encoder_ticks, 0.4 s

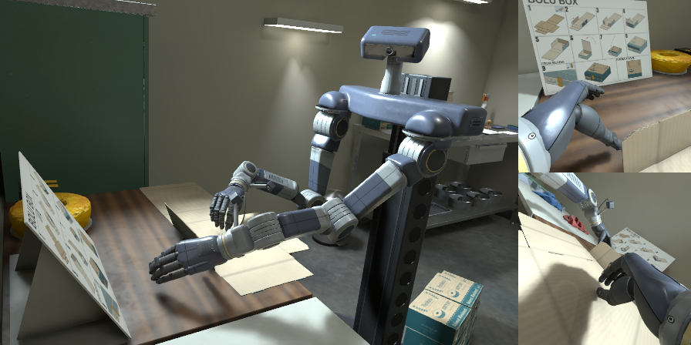R joints -11 15 15 97 53 -65 -55, 539 -51 843, 39 43 -82, 55 60 58, 10, tips 15 35 124, 21 60 125, 4 60 125, -12 60 121, -28 63 109. L joints -7 56 36 48 21 -60 -16, 746 148 860, 20 -62 -76, -98 -7 -20, 96, tips 15 12 123, 21 -105 125, 4 -107 126, -12 -107 122, -28 -104 102. Torso joints 492. Base. Camera 993 968 1358, -45 -84 -29, -89 45 8
1921,2217,2221,3155,2652,1307,1424,10,15,35,124,21,60,125,4,60,125,-12,60,121,-28,63,109,1973,2689,2456,2591,2286,1360,1865,96,15,12,123,21,-105,125,4,-107,126,-12,-107,122,-28,-104,102,492,0,0,2048

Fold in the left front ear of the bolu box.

1923,2214,2223,3146,2651,1311,1413,27,8,17,126,21,60,125,4,60,125,-12,60,122,-28,63,109,1916,2600,2463,2756,2296,1304,1906,96,16,12,123,21,-106,124,4,-107,126,-12,-107,122,-28,-104,103,491,0,0,2048
